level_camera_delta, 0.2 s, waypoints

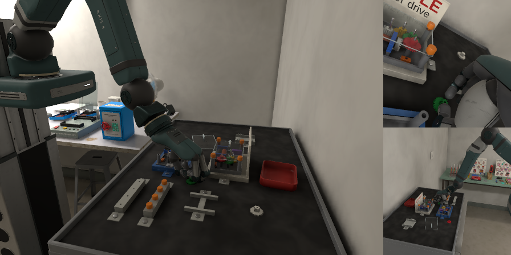R 1 311 497, 14 99 3, 76 -8 -64, 4, tips 18 34 106, 18 61 108, 7 44 69. Base. Camera 315, 0 33 94, 100 -1 0

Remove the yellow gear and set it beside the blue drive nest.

R500500500500500500501t500500500i500500500m500500503 B500500500
